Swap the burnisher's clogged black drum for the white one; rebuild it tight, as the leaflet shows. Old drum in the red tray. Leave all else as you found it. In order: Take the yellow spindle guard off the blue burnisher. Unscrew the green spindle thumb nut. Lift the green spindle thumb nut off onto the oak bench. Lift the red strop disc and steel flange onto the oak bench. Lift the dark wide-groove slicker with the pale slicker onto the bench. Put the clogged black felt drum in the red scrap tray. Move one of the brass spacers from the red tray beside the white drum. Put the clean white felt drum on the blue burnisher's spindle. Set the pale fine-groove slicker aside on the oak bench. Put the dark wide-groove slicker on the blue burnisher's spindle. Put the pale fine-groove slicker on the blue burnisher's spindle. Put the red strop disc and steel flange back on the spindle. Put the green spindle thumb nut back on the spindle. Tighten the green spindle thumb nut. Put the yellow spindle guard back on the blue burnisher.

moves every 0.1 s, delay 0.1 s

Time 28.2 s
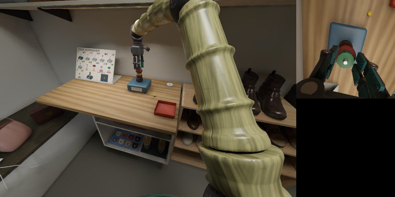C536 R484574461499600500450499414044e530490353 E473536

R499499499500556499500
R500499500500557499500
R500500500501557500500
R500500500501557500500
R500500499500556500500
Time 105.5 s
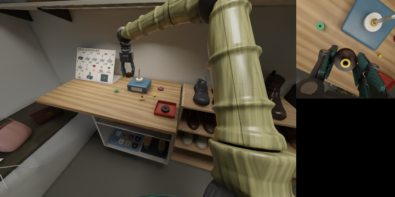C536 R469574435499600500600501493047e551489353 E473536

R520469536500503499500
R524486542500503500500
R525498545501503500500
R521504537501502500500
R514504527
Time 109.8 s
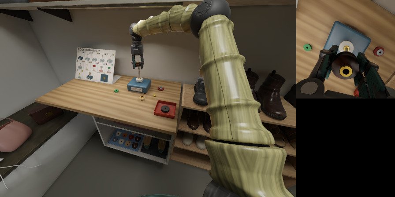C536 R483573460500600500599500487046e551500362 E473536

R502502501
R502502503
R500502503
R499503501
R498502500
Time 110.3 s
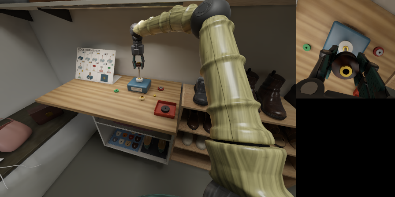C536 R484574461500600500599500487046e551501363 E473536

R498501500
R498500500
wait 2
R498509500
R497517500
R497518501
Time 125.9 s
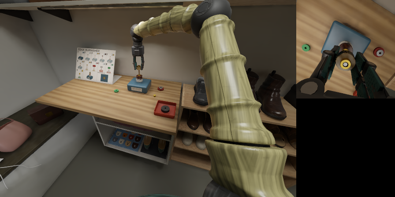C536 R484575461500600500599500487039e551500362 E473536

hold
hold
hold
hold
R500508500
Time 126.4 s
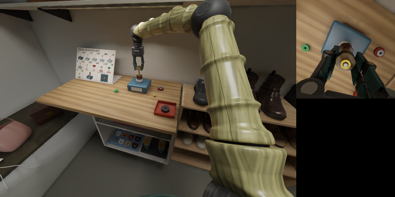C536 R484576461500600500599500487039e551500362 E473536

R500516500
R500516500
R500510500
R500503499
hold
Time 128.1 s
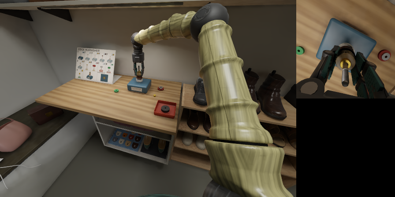C536 R484586461500600500599500487039e552504365 E473536

R499500500
hold
hold
hold
R500485499
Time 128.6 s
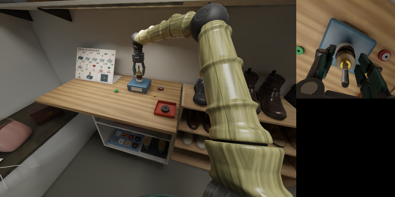C536 R484587461500600500599500487056e552504365 E473536

R500470500
R499455499
R500451499500501500518
R507460499
R517474499500502500500
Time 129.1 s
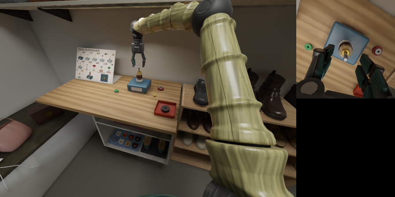C536 R485568461499600500599501486071e551499362 E473536

R531490498500503500500
R542501497500504499500
R547510496500505500500
R545516496500506500500
R540526496500506500500
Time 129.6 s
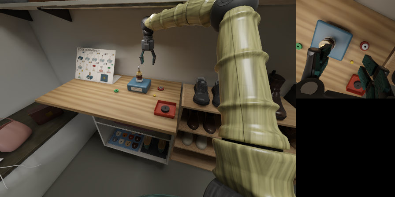C536 R504566459499600500598501479074e564495357 E473536

R534533497500505500500e529508500
R531539498500505499500e525510502
R529540498500505499500
R526542497500505500500
R523542497500504500500
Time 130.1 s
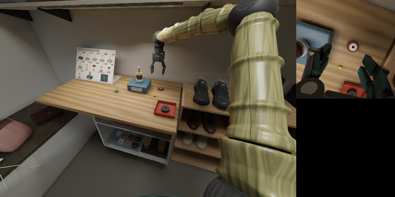C536 R522586458500600500595500469074e579499356 E473536

R517544498500503500500
R510544499
R505537499
R501525500
R499512499
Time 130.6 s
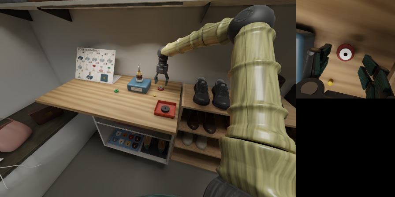C536 R529608457500600500594500466074e584505359 E473536

hold
hold
hold
hold
R500512500
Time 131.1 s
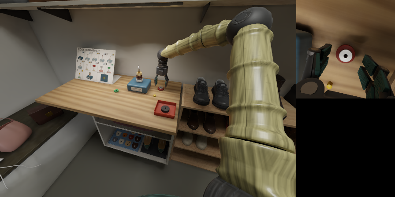C536 R529610457500600500594500466074e584506360 E473536

R499524499500500500488
R499523500
R500514500
R500504499
hold
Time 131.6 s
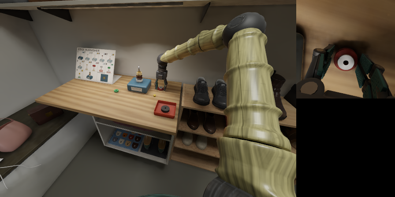C536 R529619457500600500594500466062e583509363 E473536

hold
R500500500500500500494
hold
hold
hold
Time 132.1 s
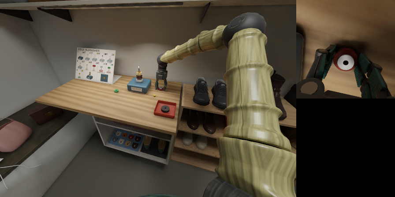C536 R529619457500600500594500466056e583510363 E473536

R499499500500500500495
hold
hold
R500499499500500500490
R500499499500500500490
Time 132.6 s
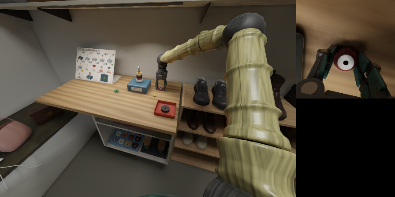C536 R529619457500600500594500466052e583510363 E473536

hold
hold
R499493500
R499485500
R499471499500499500500e505492493
R499459499500498500500e506488490
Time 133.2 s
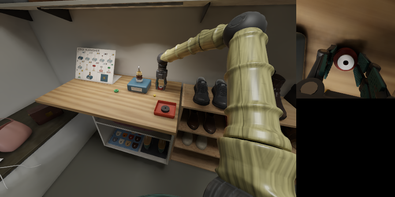C536 R529617457500600500594500466052e583509362 E473536

R497452499500497500500e502485489
R493451499500496499500e497485490
R486451500500496499500
R479454501500496500500
R475456502500496500500
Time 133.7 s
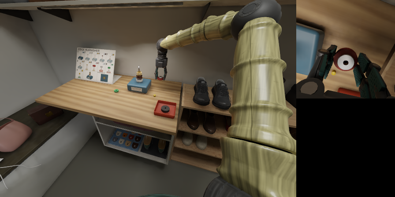C536 R526592457500600500596500472052e583501357 E473536

R473458502500495500500
R470458502500495500500
R468462501500496500500
R461470502500496500500
R456481503500496499500
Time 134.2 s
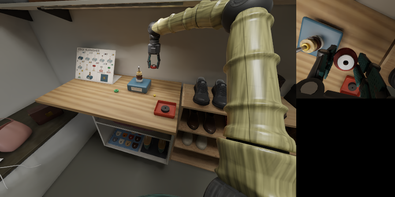C536 R511570458500600500598501480052e572496356 E473536

R452493503500496500500
R453501503500497500500
R462504502500498500500
R473503502
R487500500501499501500
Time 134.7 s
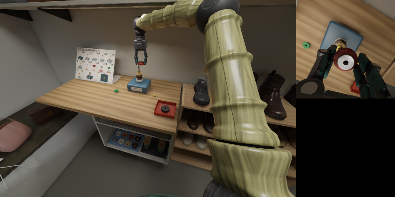C536 R488566460501600500599499486052e553497360 E473536

R497499500
hold
hold
hold
hold
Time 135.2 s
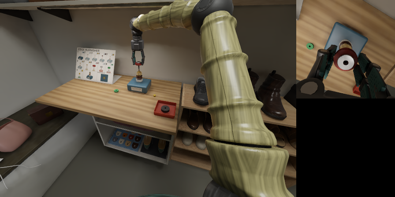C536 R484566460500600500599500487052e550498360 E473536

R500507499
R500514499
R500519500
R500519499
R500514499
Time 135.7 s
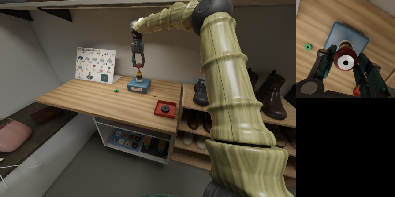C536 R484571460500600500599500487052e551499361 E473536

R500508499
hold
hold
hold
R499504500
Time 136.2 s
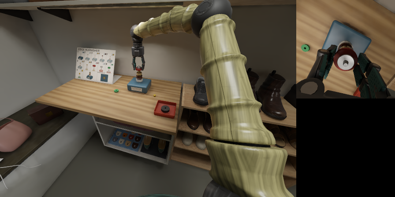C536 R484576460500600500599500487052e551500362 E473536

R499509500
R500510500e502505504
R500506500e503504503
R500503499
hold
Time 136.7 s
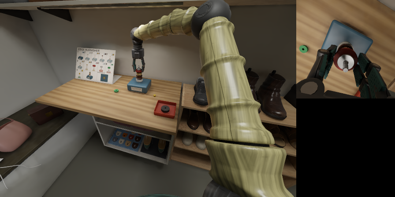C536 R484580461500600500599500486052e552502363 E473536

hold
hold
R500501500499500500516
hold
hold
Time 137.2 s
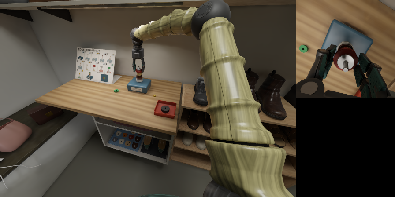C536 R484580461500600500599500487061e552502363 E473536

hold
hold
hold
hold
R499491500
R499482499
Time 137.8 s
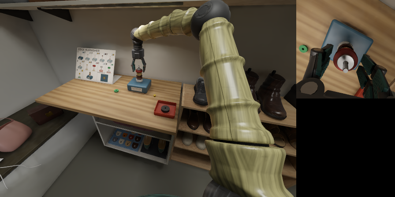C536 R484580461500600500599500487068e552502363 E473536

R499473499
R499468499501500500490
R492470498500498500500
R483477494500496500500
R468490491500493499500
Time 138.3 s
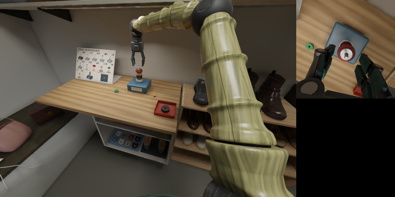C536 R483567460499600500599501488058e550499361 E473536

R458500488500491499500
R453510487500489500500
R454517487500488500500
R458526488500488500500
R463533490500488501500
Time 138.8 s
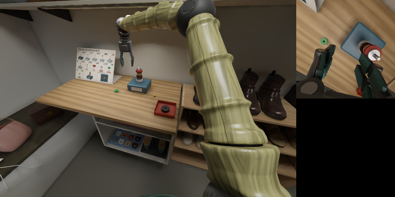C536 R462568454500600500600500505058e537500361 E473536

R466538491500488501500
R469540491500488500500
R469541490500489500500
R471541491500491501500e485520510
R478543494500494501500
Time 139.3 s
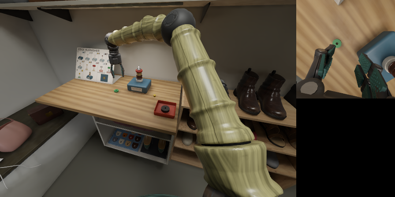C536 R443588449501600500596499527058e526508365 E473536

R486546496500496500500
R492537498
R497525499
R501512499
R501504500
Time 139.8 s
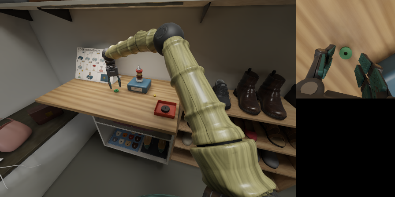C536 R436608448501600500594499533058e520517370 E473536

hold
hold
R500513500
R500526500500500500488
R500525500
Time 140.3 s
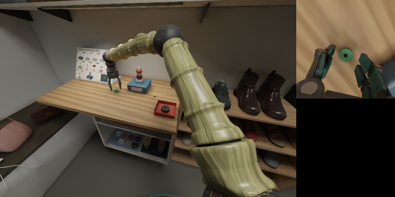C536 R436613448500600500594500533057e520518370 E473536

R500514500
R500504499
hold
hold
R500500500500500500493
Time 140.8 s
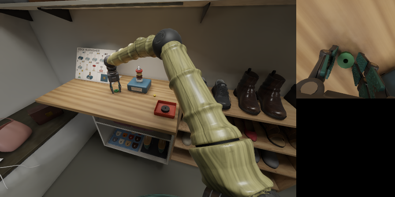C536 R436619448500600500594500533046e520521371 E473536

hold
hold
hold
R500500499500500500489
hold
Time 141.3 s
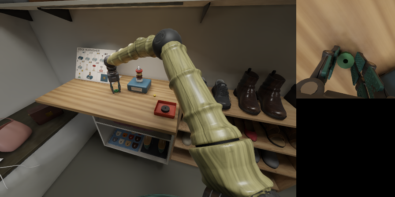C536 R436619448500600500594500533036e520521372 E473536

hold
hold
hold
R499499500500500500490
hold
R500500500
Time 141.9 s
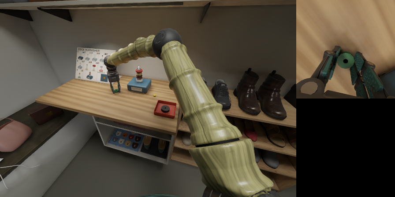C536 R436619448500600500594500533035e520521371 E473536

hold
hold
R500494500
R500485499
R500470499
R500457500
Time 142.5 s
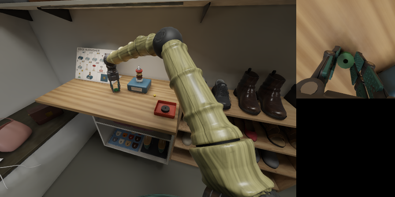C536 R436615447500600500594500533035e520520371 E473536

R503450501
R508450502
R517452504500499500500
R524455507e521485495
R529457508
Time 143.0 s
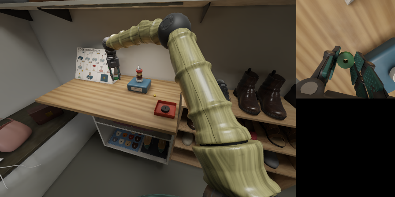C536 R442589449500600500594500534035e524510366 E473536

R531460508
R531460508
R533462509
R539470511
R545481512500499500500
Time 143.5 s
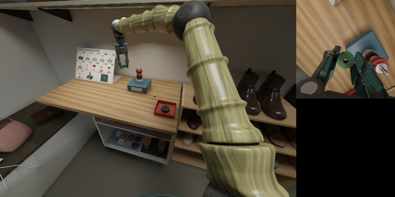C536 R459568454500600500594500534035e536502363 E473536

R548492513
R546500513
R537503510
R526503506
R513502503
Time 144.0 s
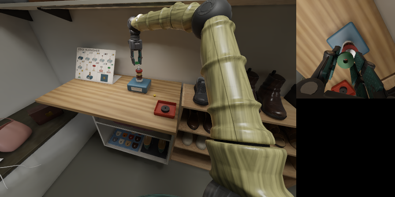C536 R482565460499600500594501535035e552501363 E473536

R503500501
hold
hold
R500503500
R500507500
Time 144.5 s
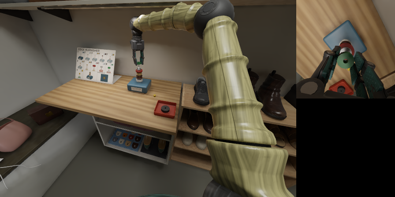C536 R484566460500600500594500535035e554501363 E473536

R500509500
R499507500
hold
hold
R500509500
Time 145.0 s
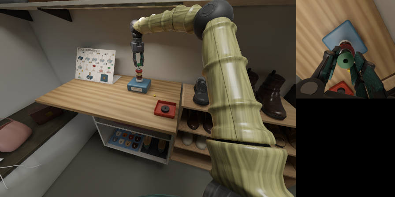C536 R484569461500600500594500535035e554502363 E473536

R500514500
R500512500
hold
hold
R499499500500523500500e496497498
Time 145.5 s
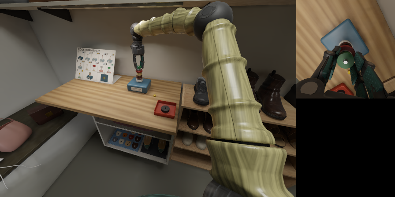C536 R484573461500600500594500535035e555503364 E473536

R499499500500547500500
R499500500501556500500
R500500500501557500500
R500500500500557500500
R500500500500557499500
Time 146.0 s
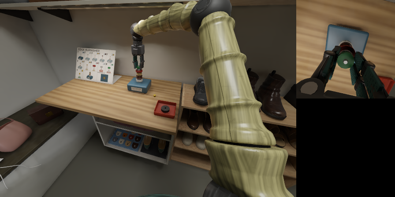C536 R484573461499600500587501451035e550498361 E473536

R500500500500557499500
R500500500500557499500
R500500500500556499500e479491491
R500500500500557499500
R501500500500557499500
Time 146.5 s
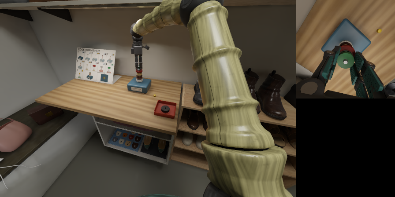C536 R484573461499600500501500400035e539493356 E473536

R501500500500557499500
R501500500500556499500
R501500500500557499500
R501500500500557500500
R501500500500557500500
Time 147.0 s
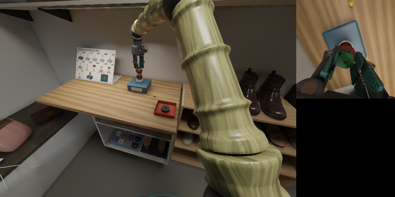C536 R484573461499600500413500451035e526489351 E473536

R501500500500557499500
R501500500500556499500
R501500499500556500500
R501500499500556500500
R501500499500557500500
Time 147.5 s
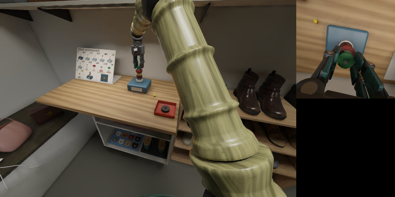C536 R484574461500600500414499551035e511489346 E473536

R501500500500557500500
R500500500500557499500
R500500500500557499500
R500500500501556499500
R500499500501552499500
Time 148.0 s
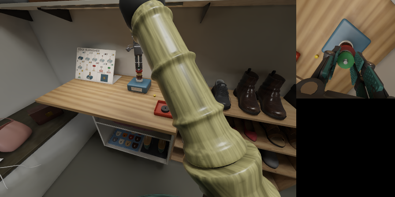C536 R484574461499600500504500600035e497493343 E473536

R500499500500533499500
hold
hold
R500499500501500500500
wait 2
R500499500500476500510
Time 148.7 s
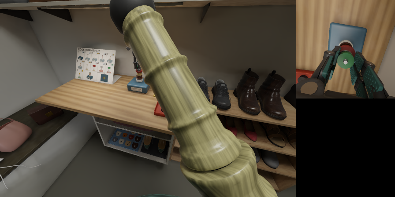C536 R484574461500600500543500590035e491496342 E473536

R501499499500453500500
R501499499500444500500
R500499499500444500500
R499500500500444500500
R500500500500444500500
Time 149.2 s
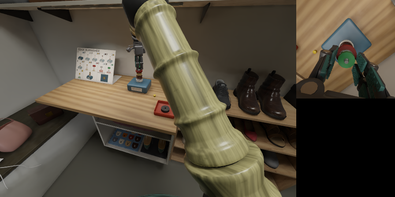C536 R485574461500600500469500595045e500492344 E473536

R500499499500444500500
R500499499500445500500
R499499499500444500500
R500500500499444500500
R500500500499444500500
